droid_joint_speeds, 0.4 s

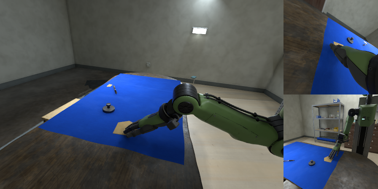R joints -6 12 117 -82 23, 427 -232 582, -10 3 -99, 94 -32 -10, 30, tips 56 104 75, 27 143 97, 4 153 102, -17 145 97. Torso joints 505. Camera 393 124 939, 18 -89 -42, -97 -23 7

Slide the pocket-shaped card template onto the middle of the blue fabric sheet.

[0.14, 0.21, -0.20, -0.04, 0.44, 0.69, 0.000, 0.000, 0.000, 0.000, 0.000, 0.000, 0.000, 0.000, 0.000, 0.000, 0.000, 0.000, 0.000]
